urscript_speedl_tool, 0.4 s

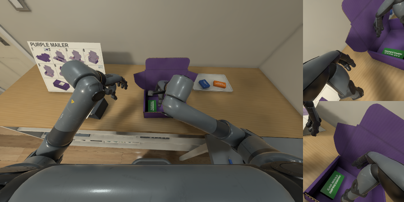R 41 427 329, -15 99 3, -4 -3 100, 84, tips 17 -3 125, 28 95 127, 6 100 125, -17 98 121. L -164 402 339, 1 100 2, -40 3 -91, 62, tips 17 -8 124, 27 -86 125, 6 -86 125, -16 -87 121. Base. Head 0 55. Camera 539, 0 82 57, 100 0 0

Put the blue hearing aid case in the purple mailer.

speedl(in_tool([-0.257, -0.006, -0.060, 0.03, -0.08, -0.15]), a=5) # right
rq_move(73) # right
set_thumb([0.000, 0.033, 0.003]) # right
set_index([-0.001, -0.013, 0.003]) # right
set_middle([0.000, -0.004, 0.001]) # right
set_ring([0.000, 0.000, 0.000]) # right
speedl(in_tool([0.000, 0.000, 0.000, 0.00, 0.00, 0.00]), a=5) # left
rq_move(90) # left
set_thumb([0.000, 0.000, 0.000]) # left
set_index([0.000, 0.000, 0.000]) # left
set_middle([0.000, 0.000, 0.000]) # left
set_ring([0.000, 0.000, 0.000]) # left
set_base([0.000, 0.000, 0.000])
set_head([0.00, 0.00])
